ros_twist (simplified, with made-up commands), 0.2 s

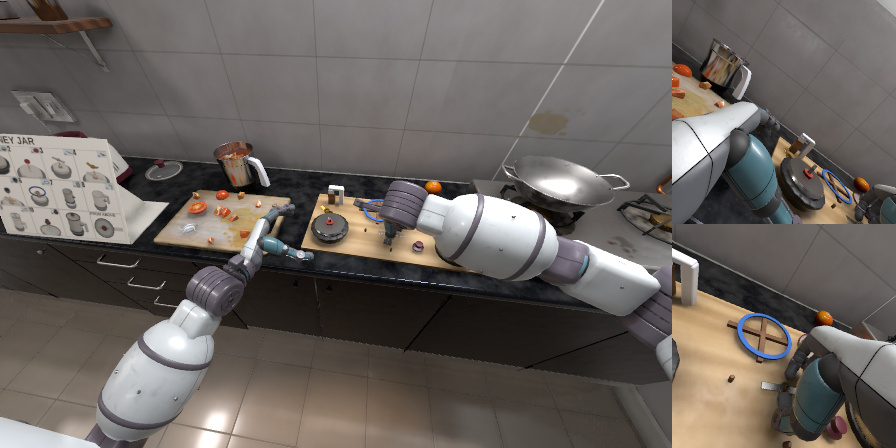R 694 -82 10, 0 0 -100, 94 -34 0, 13, tips 24 35 133, 26 82 135, 9 55 93. L 607 185 71, 55 -78 -30, -83 -54 -13, 119, tips 21 26 145, 30 -143 146, 6 -143 147. Base. Head 10 47. Camera 213 13 545, 67 12 -73, 17 -99 0

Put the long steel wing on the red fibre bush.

right_twist: {linear: {x: 0.000, y: 0.000, z: 0.000}, angular: {x: 0.00, y: 0.00, z: 0.00}}
right_gripper: {position: 0.009}
right_thumb: {thumb_x: 0.000, thumb_y: 0.000, thumb_z: 0.000}
right_index: {index_x: 0.005, index_y: -0.014, index_z: -0.002}
right_middle: {middle_x: 0.000, middle_y: 0.000, middle_z: 0.000}
left_twist: {linear: {x: 0.000, y: 0.000, z: 0.000}, angular: {x: 0.00, y: 0.00, z: 0.00}}
left_gripper: {position: 0.119}
left_thumb: {thumb_x: 0.000, thumb_y: 0.000, thumb_z: 0.000}
left_index: {index_x: 0.000, index_y: 0.000, index_z: 0.000}
left_middle: {middle_x: 0.000, middle_y: 0.000, middle_z: 0.000}
cmd_vel: {linear: {x: 0.000, y: 0.000}, angular: {z: 0.00}}
head: {pan: 0.00, tilt: 0.00}
